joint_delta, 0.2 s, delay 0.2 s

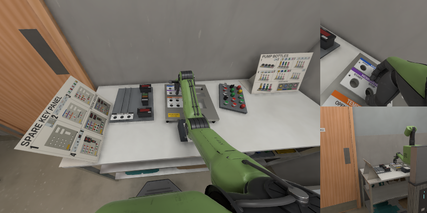R joints 47 4 64 -74 5, 719 -197 82, 0 1 -100, 99 -12 0, 38, tips 15 21 124, 24 73 125, 6 75 126, -10 42 56. Torso joints 729. Base. Camera 127 -8 620, 64 -7 -76, -10 -99 0

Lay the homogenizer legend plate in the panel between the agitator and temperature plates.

R494500492514500485t501506499i500498500m500496499r500500500
